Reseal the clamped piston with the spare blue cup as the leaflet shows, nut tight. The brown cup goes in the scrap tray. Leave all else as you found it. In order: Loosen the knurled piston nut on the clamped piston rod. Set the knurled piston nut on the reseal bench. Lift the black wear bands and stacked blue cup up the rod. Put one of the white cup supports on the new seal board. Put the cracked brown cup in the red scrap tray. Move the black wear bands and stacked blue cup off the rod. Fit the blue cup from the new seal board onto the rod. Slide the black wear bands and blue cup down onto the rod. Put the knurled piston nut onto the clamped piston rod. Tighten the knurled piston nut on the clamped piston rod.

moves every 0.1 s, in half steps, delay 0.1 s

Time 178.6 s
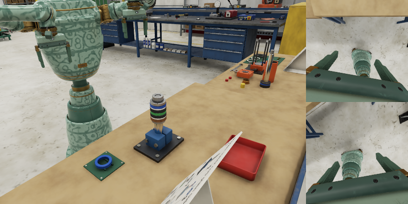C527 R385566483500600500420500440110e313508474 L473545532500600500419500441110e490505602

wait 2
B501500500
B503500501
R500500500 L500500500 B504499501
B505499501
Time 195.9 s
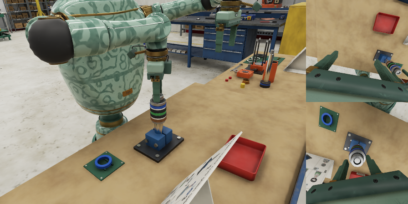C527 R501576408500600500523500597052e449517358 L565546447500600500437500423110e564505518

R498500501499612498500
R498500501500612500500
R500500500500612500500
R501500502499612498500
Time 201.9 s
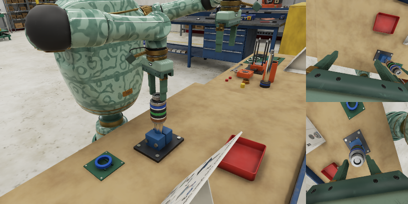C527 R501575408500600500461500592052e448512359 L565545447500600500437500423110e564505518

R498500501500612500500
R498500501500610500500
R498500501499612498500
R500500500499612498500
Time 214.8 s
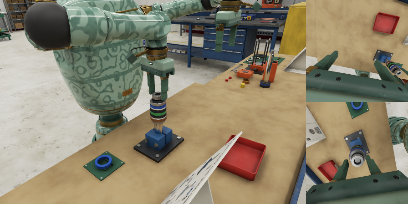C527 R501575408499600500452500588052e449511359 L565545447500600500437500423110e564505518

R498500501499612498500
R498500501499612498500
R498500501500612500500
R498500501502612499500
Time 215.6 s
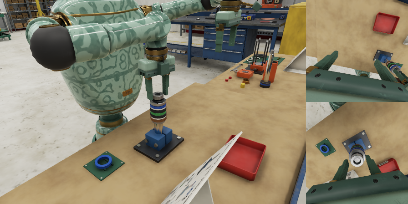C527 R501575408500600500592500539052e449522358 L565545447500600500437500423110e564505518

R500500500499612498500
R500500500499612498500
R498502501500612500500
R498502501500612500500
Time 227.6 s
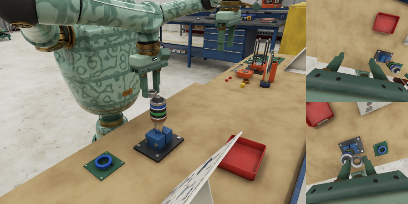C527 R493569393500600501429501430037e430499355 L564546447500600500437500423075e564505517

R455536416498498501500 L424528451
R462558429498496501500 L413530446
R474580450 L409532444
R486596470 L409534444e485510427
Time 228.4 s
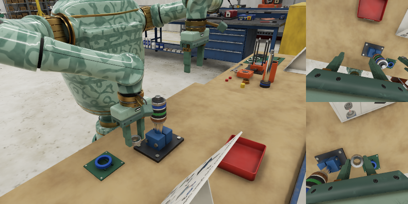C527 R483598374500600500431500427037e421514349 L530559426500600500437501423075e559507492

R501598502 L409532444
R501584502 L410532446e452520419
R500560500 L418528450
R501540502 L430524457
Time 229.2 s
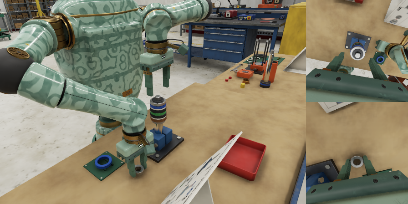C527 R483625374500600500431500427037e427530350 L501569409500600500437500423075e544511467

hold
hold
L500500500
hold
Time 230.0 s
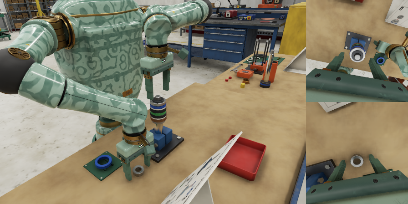C527 R483625374500600500431500427075e427529350 L500576408500600500437500422075e543515466

R494432499 L498586501e500566497
R487408495 L500566503
R479398491500502500500 L500544503
R467398484500522500500 L498522501
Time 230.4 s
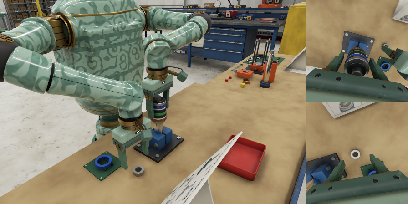C527 R481607373501600500431500428075e420519349 L500591408500600500437500422075e543526465

R458402478501548502500
R451410476501576502500
R448416475501596502500
R451424476501592502500
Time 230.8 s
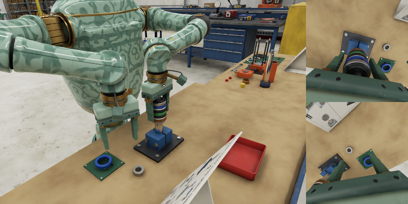C527 R471588368501600500404500470075e403513350 L500592408500600500437500422075e543527465

R458434478501576502500
R476460487501544502500
R492484496500516500500
R500498500
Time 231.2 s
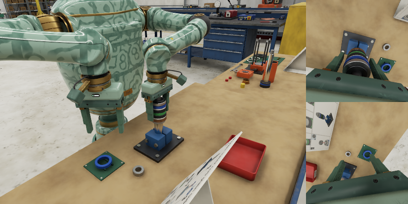C527 R466579365500600500400500506075e395512351 L500592408500600500437500422075e543527466

hold
L500498500499500498460
L500498500499500498460
L501500502500500500460
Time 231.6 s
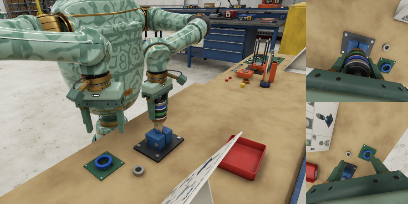C527 R466579365500600500400500506075e395512351 L500592408501600500437500422056e543527465

L498500501500500500490
L498500501500500500490
L498500501500500500490
L501494502
L500466500
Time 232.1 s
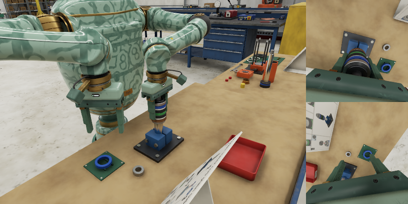C527 R466579365500600500400500506075e395512351 L500592408500600500437500422056e543527465

L500430500
L498404501
R502496506500502500500 L501392504
R519488526500514500500 L508394519e511436522
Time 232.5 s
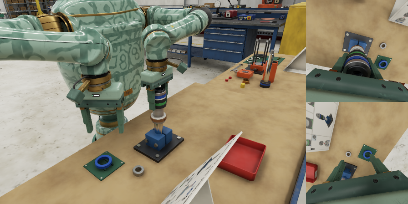C527 R466579365500600500400500506075e395512351 L500577408500600499437500422056e543513466

R539478551500528500500e559480493 L521410539501500502500e524446537
R555470571498542501500e581470497 L537444567
R564466580500552500500 L547474587
R565470584500558500500 L551494596
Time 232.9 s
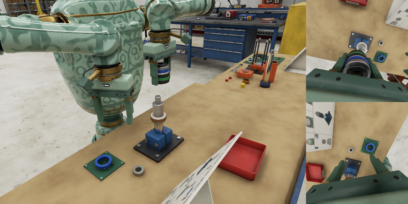C527 R475574376500600499404500529075e411507350 L506562418500600499437500422056e551505479

R566474583500560500500 L554498597
R566482583502560499500 L554498597
R566490586500556497500 L552498598e538506605
R565508584500544497500 L552498598e532512610
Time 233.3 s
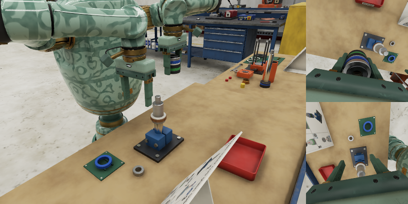C527 R489569394499600500426500567075e433505354 L517561438500600499437499422056e561506500

R562530576502532499500 L551500596e523512611
R544562552502518499500 L548500589e514514606
R524586527 L540500574e505512590
R510584510 L523496543
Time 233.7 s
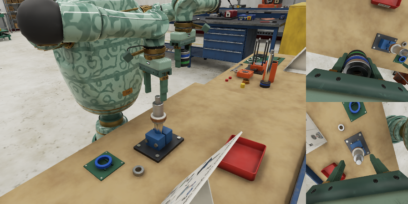C527 R500579408499600500441499581075e449513359 L528562458500600499437499422056e565509522

R501566502 L506496515
R499548498499500498500
R499536498
R500520500
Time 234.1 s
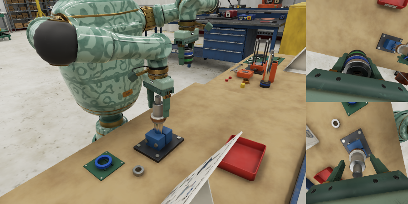C527 R501592408500600500441500581075e451519359 L530562461501600500437500422056e565509524

L498498501
hold
R497498500
hold
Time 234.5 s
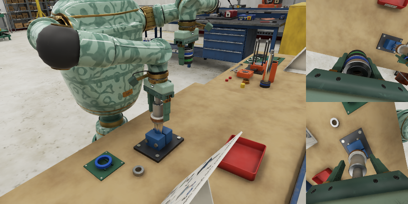C527 R501593408500600500441500581075e451520359 L530562461501600500437500422056e565509524

hold
R500498500500500500460
R500498500500500500460
R498500501500500500460
R498500501
R498500501500500500460
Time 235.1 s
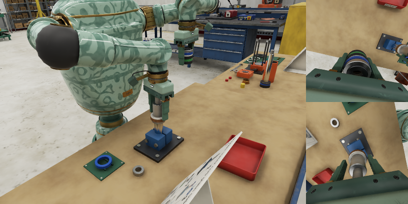C527 R501593409500600500441500581052e451520359 L530562461501600500437500422056e565509524

R502498499500500500490
R502498499500500500490
R499498498499500498490
R497494500
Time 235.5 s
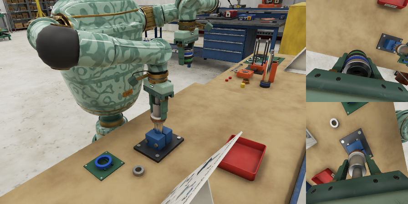C527 R501593409500600500441500581051e451520359 L530562461501600500437500422056e565509524

R496466501
R497432502
R497408502
R496398501 L498498501
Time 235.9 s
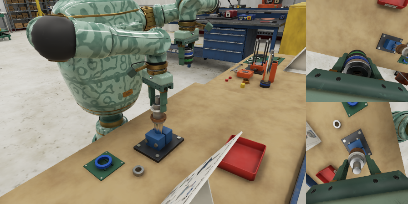C527 R501581409501600500441501581051e449513359 L530562461500600500437500422056e565509524

R487400495
R475416489
R447462474501500502500
R422510460
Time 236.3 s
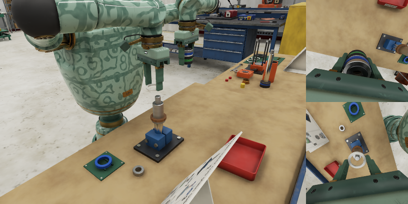C527 R497565407501600500441501581051e444504358 L530562461500600500437500422056e565509524

R411538450
R412546452
R413548454
R416548454
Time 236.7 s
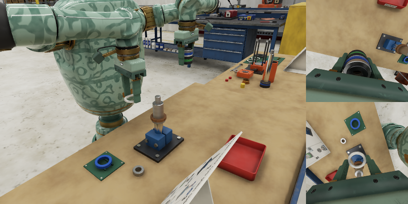C527 R479572397500600500441500581051e425508351 L530562461500600500437500422056e565509525

R425550446
R433554437
R441566444e413530505
R448578458
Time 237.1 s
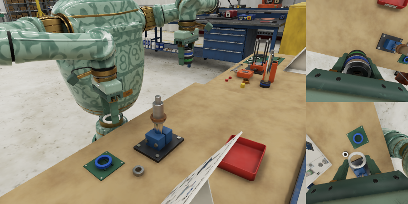C527 R462586383500600500441500581051e399516350 L530562461500600500437500422056e565509525

R457590481
R466596500
R477590509
R485576510
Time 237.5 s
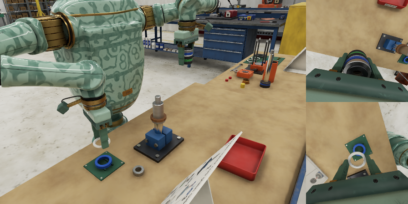C527 R454605382499600500441500581051e394525350 L530562461501600500437500422056e565509525

R491546509
hold
hold
hold
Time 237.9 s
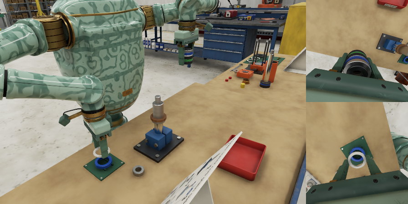C527 R453611383500600500441500581051e395527350 L530562461501600500437500422056e565509524

hold
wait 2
R500522500
R498542501
R498540501
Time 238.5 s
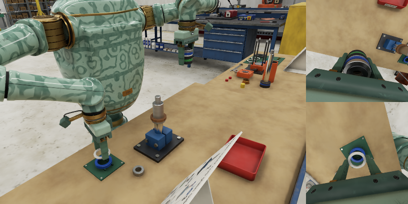C527 R453614383499600500441500581051e396528350 L530562461501600500437500422056e565509524

R498528501
R498518501
R500510500
R500504500
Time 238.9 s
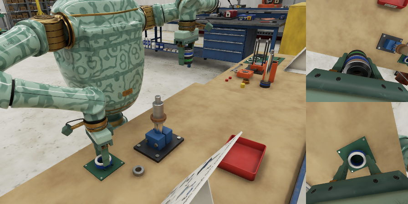C527 R453620383500600500441500581051e398531350 L530562461501600500437500422056e565509524

hold
hold
R498500501500500500524
hold
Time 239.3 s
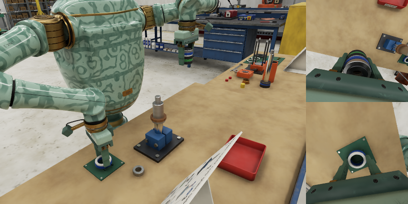C527 R453621383500600500441500581069e398532350 L530562461501600500437500422056e565509524

hold
hold
R500494500
R503464500502500499500e492478499
R509432506504500495500
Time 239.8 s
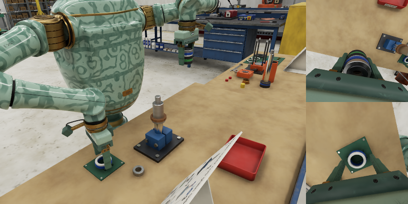C527 R453619383500600500441500581075e397530350 L530562461500600500437500422056e565509524

R529414516511500485500
R553410526520500473500
R574418536528498463500
R591430541530498459500
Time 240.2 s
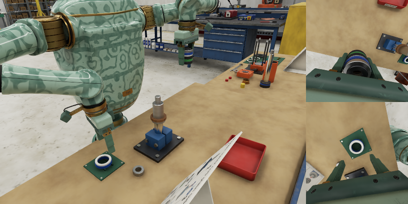C527 R459604386511599508441500581075e392525351 L530562461501600500437500422056e565509524

R598442545532500458500
R602450550532500458500
R601470556526500464500e549512490
R598490558521500471500e572522491
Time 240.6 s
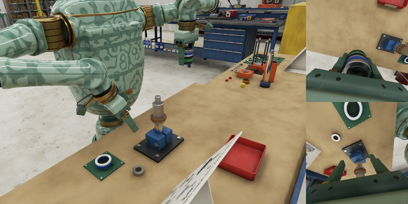C527 R479591395538588528441500580075e394526351 L530562461501600500437500422056e565509524

R584512556513500484500e583526493
R569524549
R551522537
R533514526
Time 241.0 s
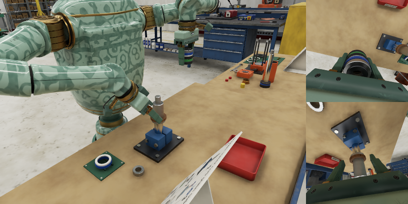C527 R499593407548579537441499580075e414532349 L530562461501600500437500422056e565509524

R514506512
R503502505
hold
hold
